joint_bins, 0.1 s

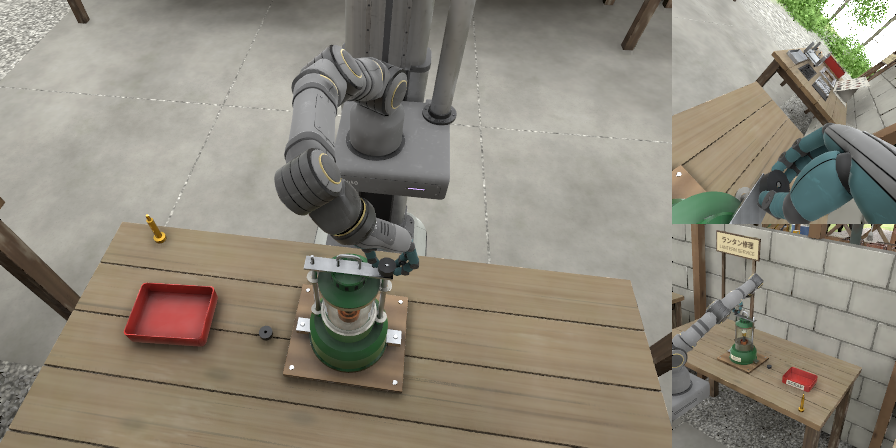R joints 27 50 54 45 -2 93 -80, 547 56 293, 0 0 -100, -4 100 0, 19, tips 14 23 104, 18 54 105, 3 55 105. Torso joints 475. Base. Camera 908 44 868, -59 -11 -80, -15 99 -2

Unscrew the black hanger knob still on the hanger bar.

122 133 127 117 126 136 124 13 128 121 131 128 133 130 128 130 129 128 128 128 128
